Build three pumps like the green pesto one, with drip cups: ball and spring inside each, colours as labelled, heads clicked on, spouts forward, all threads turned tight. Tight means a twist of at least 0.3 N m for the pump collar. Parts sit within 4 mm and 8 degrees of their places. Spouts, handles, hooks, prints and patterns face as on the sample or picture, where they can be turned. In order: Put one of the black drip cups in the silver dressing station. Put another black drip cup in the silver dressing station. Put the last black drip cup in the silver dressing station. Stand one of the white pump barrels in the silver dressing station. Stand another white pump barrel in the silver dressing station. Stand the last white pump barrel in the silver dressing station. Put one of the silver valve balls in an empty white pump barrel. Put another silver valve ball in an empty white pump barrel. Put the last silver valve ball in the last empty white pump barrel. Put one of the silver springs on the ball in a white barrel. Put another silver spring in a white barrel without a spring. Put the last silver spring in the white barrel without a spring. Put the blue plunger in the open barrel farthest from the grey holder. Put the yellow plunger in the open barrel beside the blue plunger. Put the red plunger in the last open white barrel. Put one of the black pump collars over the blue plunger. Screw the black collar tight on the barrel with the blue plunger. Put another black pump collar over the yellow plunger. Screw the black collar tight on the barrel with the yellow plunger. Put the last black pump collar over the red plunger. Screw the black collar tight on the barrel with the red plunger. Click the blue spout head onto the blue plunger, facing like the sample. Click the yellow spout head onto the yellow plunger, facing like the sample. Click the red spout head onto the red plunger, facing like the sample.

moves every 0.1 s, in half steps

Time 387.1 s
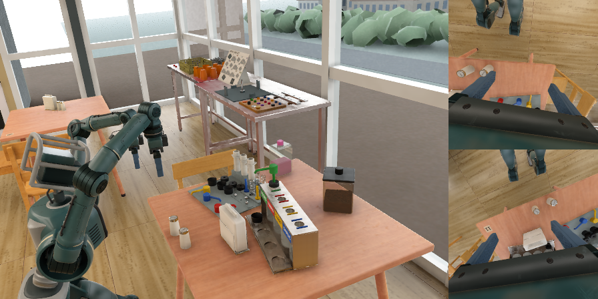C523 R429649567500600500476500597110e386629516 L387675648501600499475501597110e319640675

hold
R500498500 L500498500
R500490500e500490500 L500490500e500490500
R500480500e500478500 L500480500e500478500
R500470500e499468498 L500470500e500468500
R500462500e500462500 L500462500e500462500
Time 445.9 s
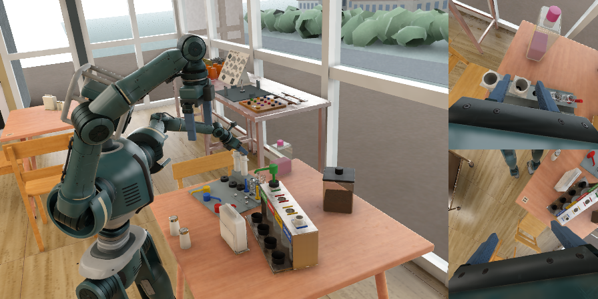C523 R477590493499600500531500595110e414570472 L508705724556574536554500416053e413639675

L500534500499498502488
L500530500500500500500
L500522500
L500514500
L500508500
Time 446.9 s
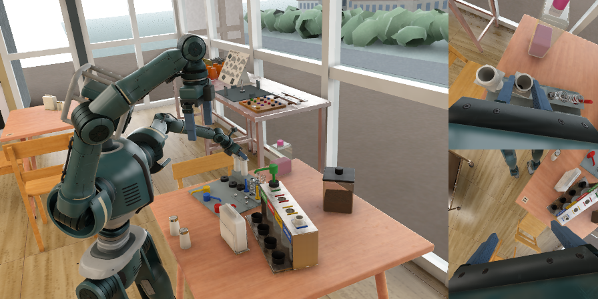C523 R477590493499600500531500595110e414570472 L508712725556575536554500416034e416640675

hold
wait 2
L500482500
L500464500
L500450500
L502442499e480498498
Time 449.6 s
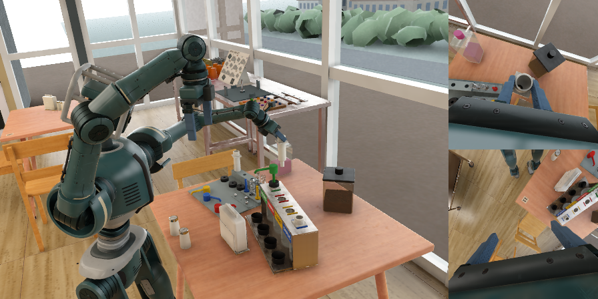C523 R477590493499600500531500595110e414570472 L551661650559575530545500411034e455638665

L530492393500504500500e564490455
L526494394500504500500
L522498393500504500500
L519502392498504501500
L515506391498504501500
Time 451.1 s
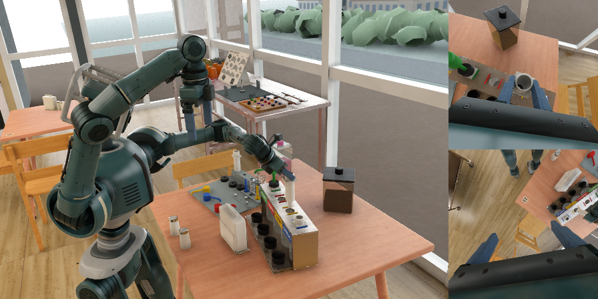C523 R477590493499600500531500595110e414570472 L549672579561575525538500408034e485640633

hold
L500500500
hold
L500500500
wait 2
L500510500
L502524501
L502538501
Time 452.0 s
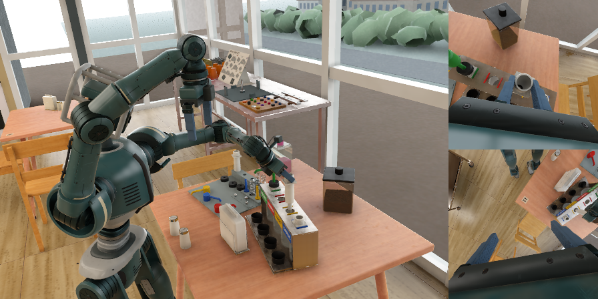C523 R477590493499600500531500595110e414570472 L549674579561575525538500407034e485641633

L501544502
L500538500
L499528498
L499522498
L500520500
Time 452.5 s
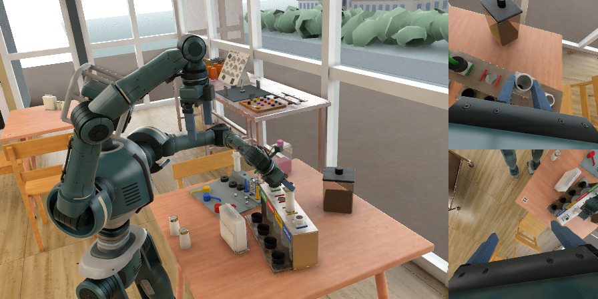C523 R477590493499600500531500595110e414570472 L549683579561575525538500408034e485645634

L500512500
hold
hold
L500518500
L500538500
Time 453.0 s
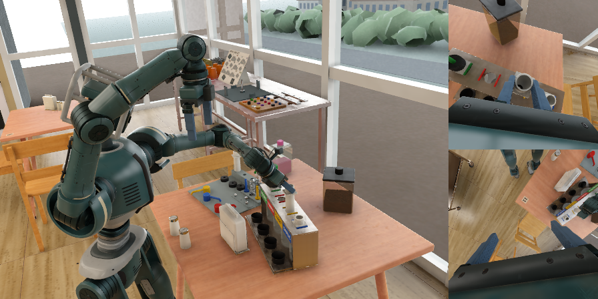C523 R477590493499600500531500595110e414570472 L549686579561575525538500408034e485646634

L500560500
L500570500
L500568500
L499552498
L499532498
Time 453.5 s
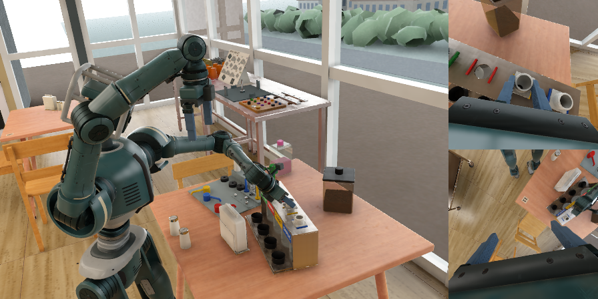C523 R477590493499600500531500595110e414570472 L549702579561575525538500408034e484652633

L499518498
L500510500
L499506502
L499504502
L500502500
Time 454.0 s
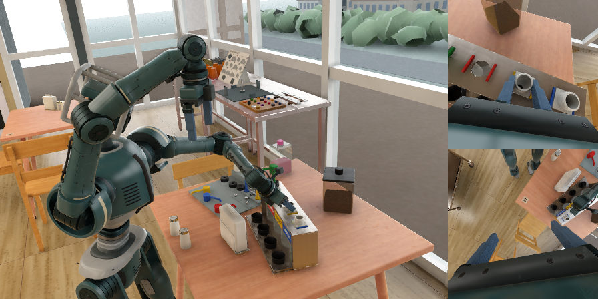C523 R477590493499600500531500595110e414570472 L549705579561575525538500408034e484654633

hold
hold
L500500500
hold
L500500500500500500513
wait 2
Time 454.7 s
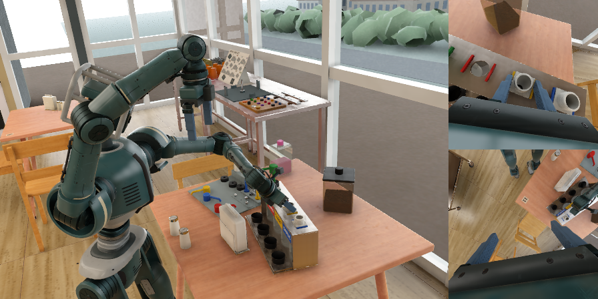C523 R477590493499600500531500595110e414570472 L549705579561575525538500408047e484654633

hold
L500498500
L500484500
L501464502500500500507
L499434509500498500500
L495410518500496500500e497460518
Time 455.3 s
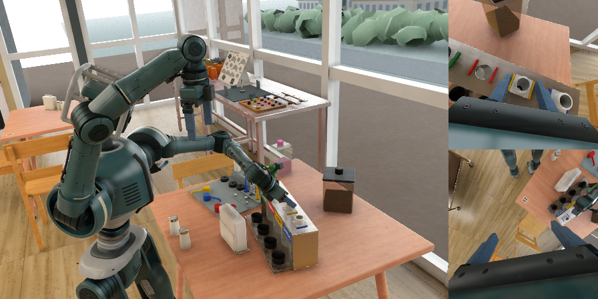C523 R477590493499600500531500595110e414570472 L549698580561575526539500408054e484651634

L488406541498490501500e488456531
L481416567499484502500e479460542
L474434587499480502500
L471448597499478502500
L469460604499476502500
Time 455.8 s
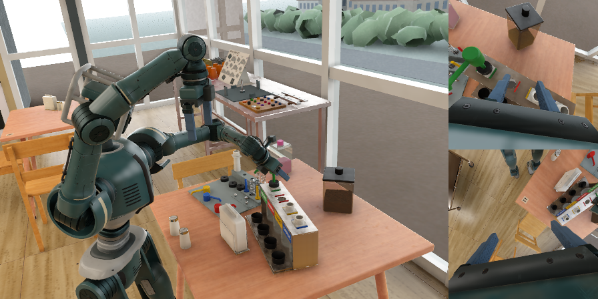C523 R477590493499600500531500595110e414570472 L543678598556577532551499414054e477642645

L468470606501476502500
L468478608501478502500
L469484610499478502500
L467490610499478502500
L467494610499478502500
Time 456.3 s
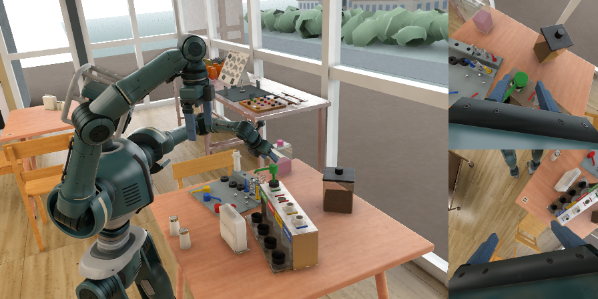C523 R477590493499600500531500595110e414570472 L534672626547578542568499426054e462640660

L467498610499478502500
L467500610499476502500
L466504609499476502500
L466506609498478501500
L466508609498478501500
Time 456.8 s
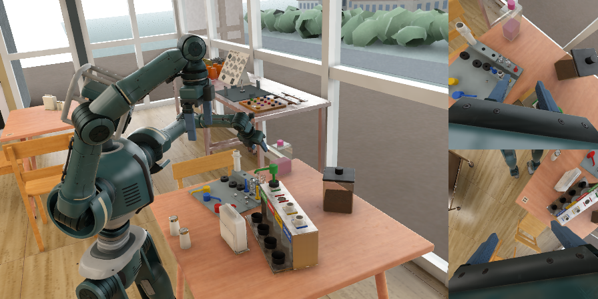C523 R477590493499600500531500595110e414570472 L525672655536579549581499442054e444638670

L466510609499478502500
L466514609499478502500
L466516609498478501500
L466520607498478501500
L466522607498478501500
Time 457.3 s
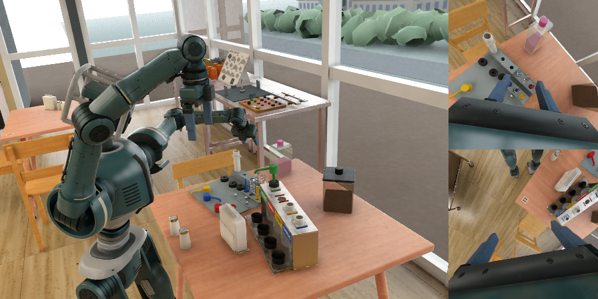C523 R477590493499600500531500595110e414570472 L516676684524581554591499459054e430636673

L468524606498478501500e475500506
L468526606498478501500e482504503
L467528604498478501500e488502502
L466532602498478501500e496500501
L468538600498478501500e502500499
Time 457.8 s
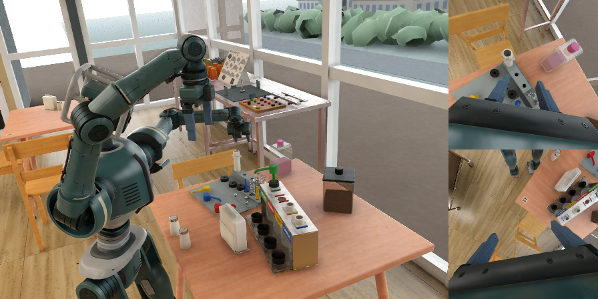C523 R477590493499600500531500595110e414570472 L507683712512582556598500479054e426636674

L470544599498478501500e512504498
L470552595498480501500
L474558587498482501500
L479560567499488498500
L487558546499494498500
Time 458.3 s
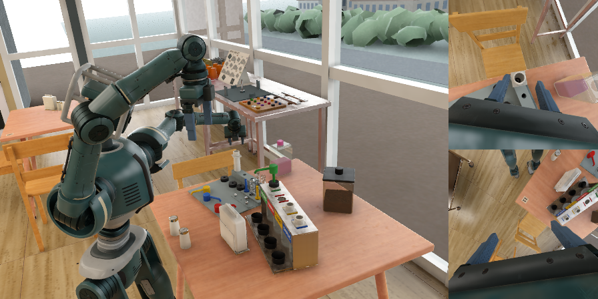C523 R477590493499600500531500595110e414570472 L499697736503583555600499496054e431637673

L494542523500498500500
L500524506
L501510498
hold
L500500500
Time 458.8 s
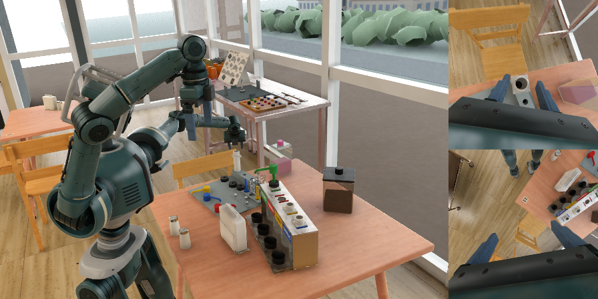C523 R477590493499600500531500595110e414570472 L498703739502583556600499497054e434638673

hold
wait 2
L500510500
L498520501
L498528501500498500500
L500532500500498500488
